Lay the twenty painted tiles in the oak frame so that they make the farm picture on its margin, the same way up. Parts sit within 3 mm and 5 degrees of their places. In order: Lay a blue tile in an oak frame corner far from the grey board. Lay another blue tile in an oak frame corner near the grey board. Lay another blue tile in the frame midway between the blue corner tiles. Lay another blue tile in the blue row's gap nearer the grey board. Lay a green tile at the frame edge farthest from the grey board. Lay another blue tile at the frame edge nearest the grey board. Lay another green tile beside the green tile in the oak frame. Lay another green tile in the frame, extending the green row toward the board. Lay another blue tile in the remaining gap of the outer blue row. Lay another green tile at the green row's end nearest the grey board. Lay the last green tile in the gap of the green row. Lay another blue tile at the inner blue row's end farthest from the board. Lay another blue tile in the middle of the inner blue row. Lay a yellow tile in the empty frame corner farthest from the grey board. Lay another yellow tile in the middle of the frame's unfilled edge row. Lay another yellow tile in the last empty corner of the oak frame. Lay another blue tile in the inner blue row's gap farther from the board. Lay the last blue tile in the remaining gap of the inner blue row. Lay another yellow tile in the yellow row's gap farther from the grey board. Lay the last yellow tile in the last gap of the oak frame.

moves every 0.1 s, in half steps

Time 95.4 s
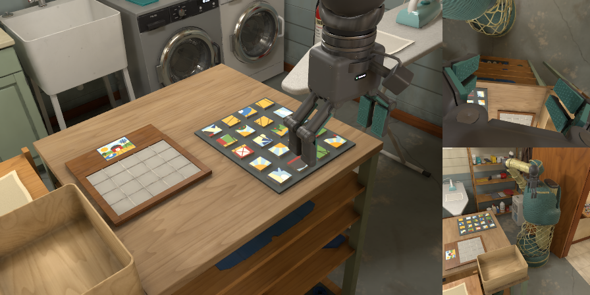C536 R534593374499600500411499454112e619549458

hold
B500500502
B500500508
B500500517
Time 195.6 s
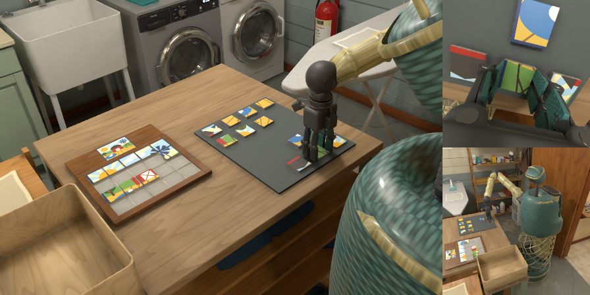C536 R555692499500600500580500560049e668595513

R494480498500492500496
R486462498500486500500
R469458500501470498500
R451462499501452498500
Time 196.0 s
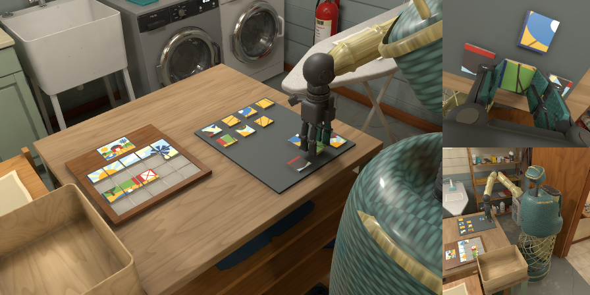C536 R552685499500600500572500570049e665591512

R430474499500436500500
R417484500499426502500
R411494500499424502500
R409498499499424502500
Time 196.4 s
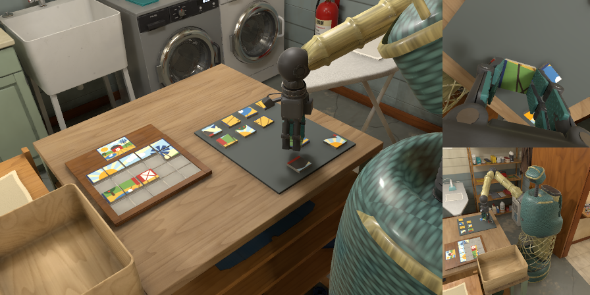C536 R535681499500600500527500596049e647586516

R409500497499422502500
R411500498500422500500e411510523
R411500500500422500500e413514521
R408502501499422502500
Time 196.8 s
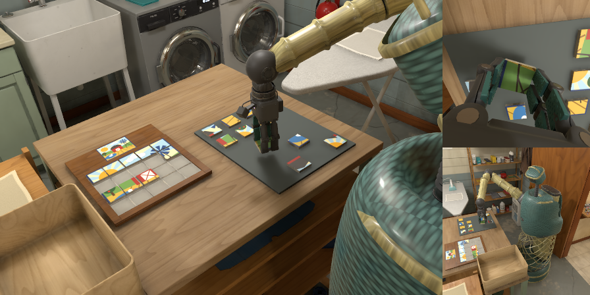C536 R515681499501600500467500595049e626586521

R411500500499424502500
R411500498499422502500
R411500500499422502500
R411502500499422502500
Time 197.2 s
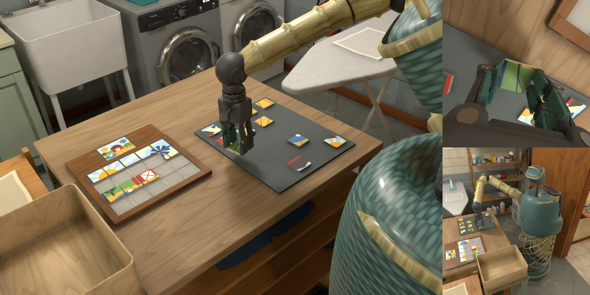C536 R495681499501600499420501560049e607590523

R411500500501422502500
R409500499501422502500
R409500499500422500500
R409502499500422500500
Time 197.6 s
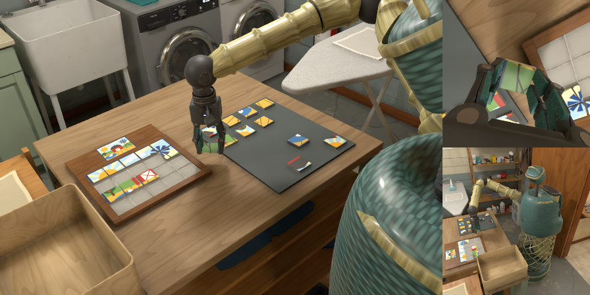C536 R475681499501600499400501505049e588596523

R411508500501424502500
R415514501501424502500
R429518501499436502500
R448520500499452502500
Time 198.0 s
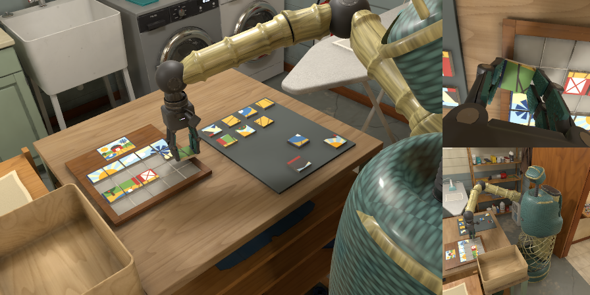C536 R457684499501600499412500452049e572604521

R469514500501470502500
R485508500502486501500
R496504499502494501500
R500502500
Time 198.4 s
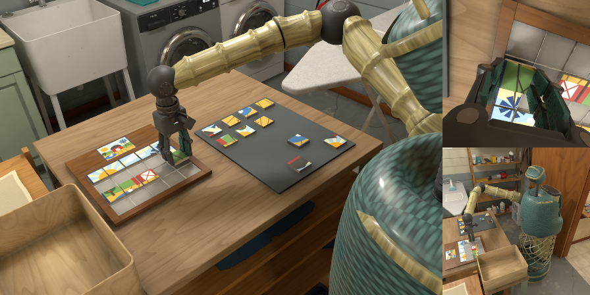C536 R452687499500600500421500439049e568606521

hold
R500498500
hold
R500506500
R500512500
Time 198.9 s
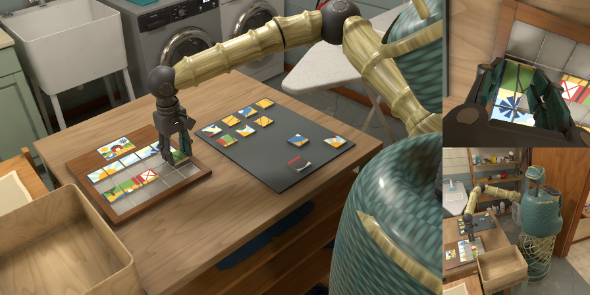C536 R452687499500600500421500439049e568607521

R500514500
R500512500
R502510501
R502506501
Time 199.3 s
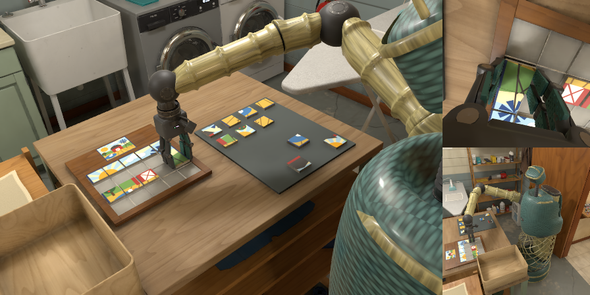C536 R452690499500600500421500439049e567608521

R500504500
R500502500
hold
hold
R500502500500500500512
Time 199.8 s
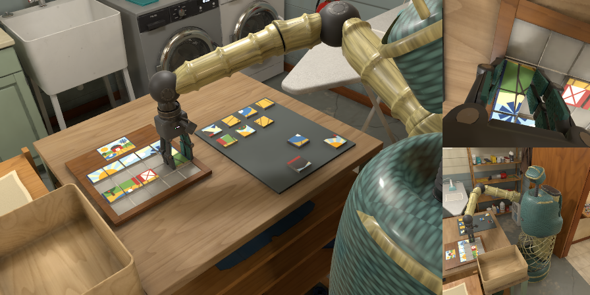C536 R452690499500600500421500439049e567608521

hold
hold
hold
R502490501500504500500
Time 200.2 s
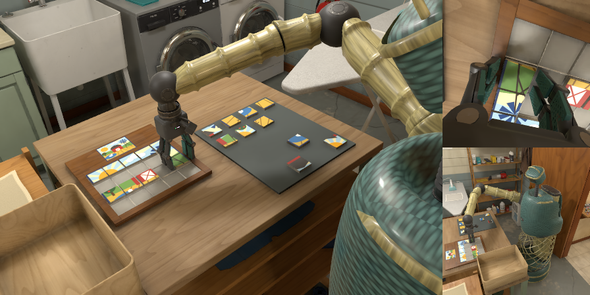C536 R452691499500600500421500439062e568608521

R505476504500510500500
R514468508500522500500
R527468516500538500500
R539476525500552500500
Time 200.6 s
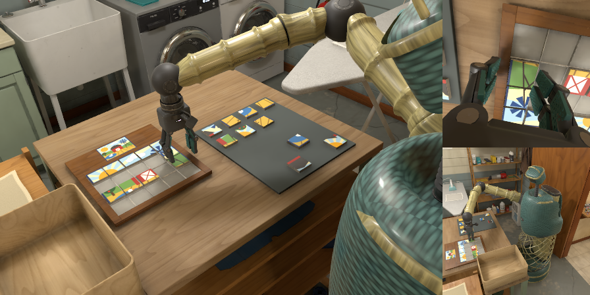C536 R456685501500600500411500454062e572604521

R551484533500564500500
R558490537500572500500
R562496538500574500500
R562498538500574500500
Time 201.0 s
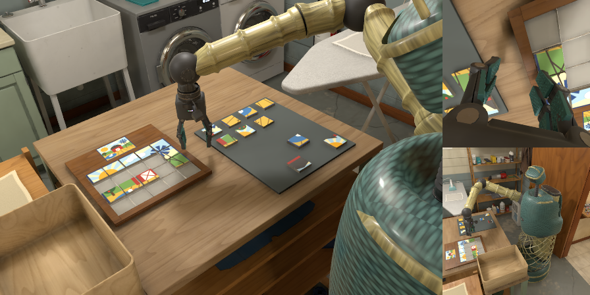C536 R468683509500600500400500505062e584599523

R560500538500574500500
R558504537500572500500
R560512540498572499500
R555518534498566499500
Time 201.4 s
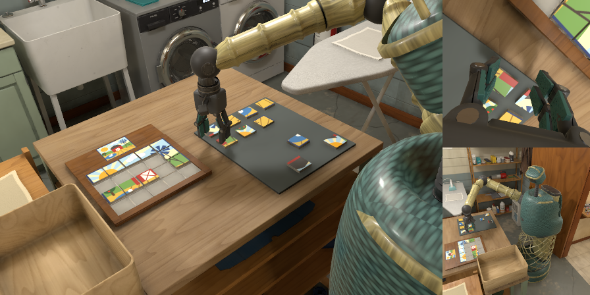C536 R481684517499600500418500557062e598596525

R542522526501556498500
R528518518501538498500
R514510508500520500500
R507506504500508500500
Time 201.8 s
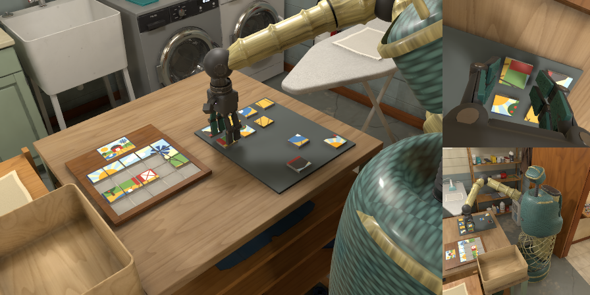C536 R488688522500600499439500579062e603596525

hold
hold
hold
hold
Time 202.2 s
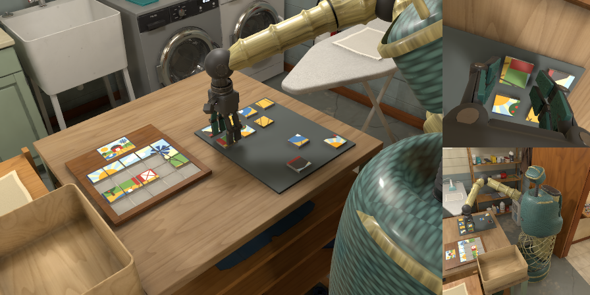C536 R489688522500600500440500580062e603596525

R499510498500502500500
R499518498
R499518498
R500512500
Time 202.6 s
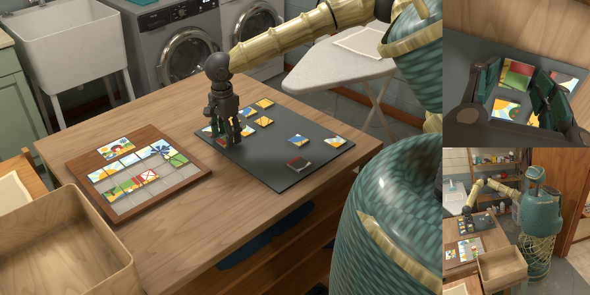C536 R488691522500600500440500580062e603597526

R500506500
hold
R501500498502500501485
hold
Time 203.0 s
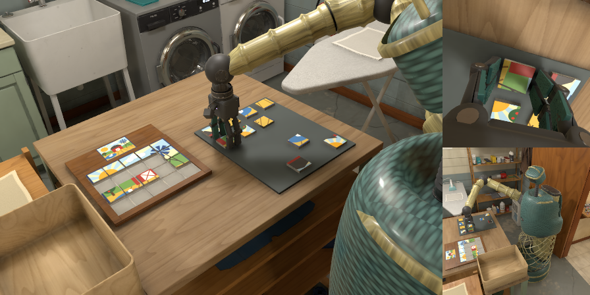C536 R488692522500600500440500580056e603597526

hold
hold
R498496499
R495478496500500500496
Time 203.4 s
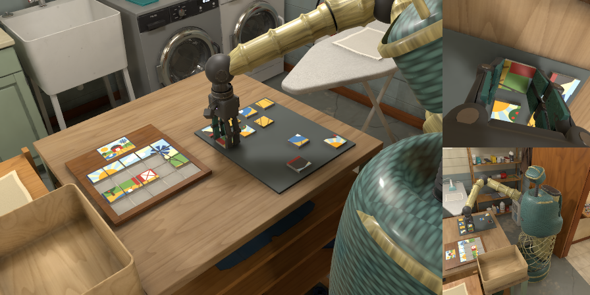C536 R488691522500600500440500580049e603597526

R488462490
R472458480
R456464471
R439474460
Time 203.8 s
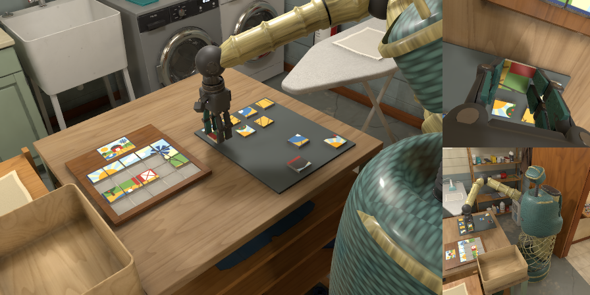C536 R481683517500600500440500580049e598593523

R427484450
R421492447500498500500
R421498447
R423502447
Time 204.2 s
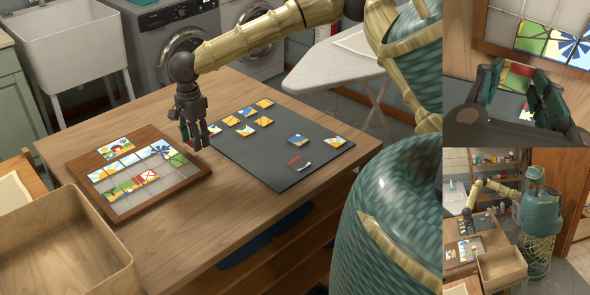C536 R464682506500600500440500580049e581591519

R423502449
R421508447
R425514448
R437518457
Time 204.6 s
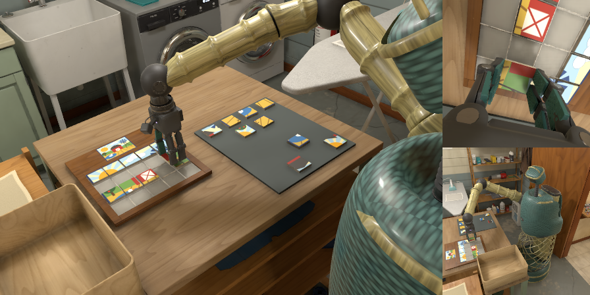C536 R447684494501600500440500580049e563593513

R453518468
R472516482
R488508492
R497502497500498500500
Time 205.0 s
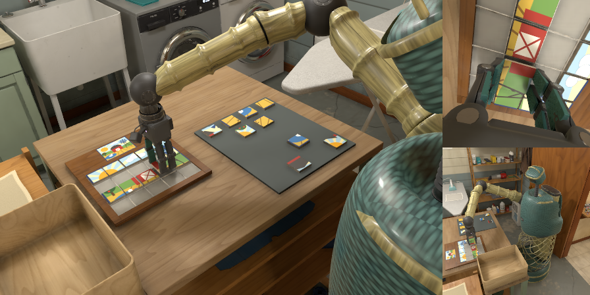C536 R442687491500600500439500580049e555595510

hold
R500500500500500500500
hold
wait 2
R502500501
